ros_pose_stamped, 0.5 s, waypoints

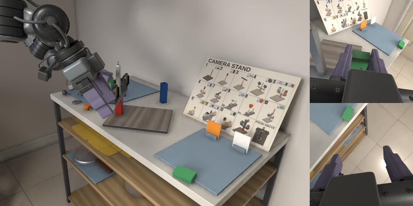R 349 -310 278, 53 0 -85, 0 -100 0, 80. L 307 94 218, 95 -21 -25, -21 -98 -1, 35. Base. Camera 412 -848 511, 9 92 -39, 100 -8 4
right_pose: {position: {x: 0.3493, y: -0.3095, z: 0.2779}, orientation: {x: 0.962, y: 0.001, z: 0.275, w: 0.001}}
right_gripper: {position: 0.0804}
left_pose: {position: {x: 0.3070, y: 0.0941, z: 0.2183}, orientation: {x: 0.784, y: -0.087, z: 0.611, w: 0.064}}
left_gripper: {position: 0.0351}
base: {forward: 0.0000, left: 0.0000, turn_left: 0.000}

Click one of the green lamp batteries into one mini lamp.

right_pose: {position: {x: 0.3492, y: -0.3097, z: 0.2779}, orientation: {x: 0.962, y: 0.001, z: 0.274, w: 0.001}}
left_pose: {position: {x: 0.3043, y: 0.0868, z: 0.2077}, orientation: {x: 0.782, y: -0.109, z: 0.613, w: 0.035}}
left_gripper: {position: 0.0010}
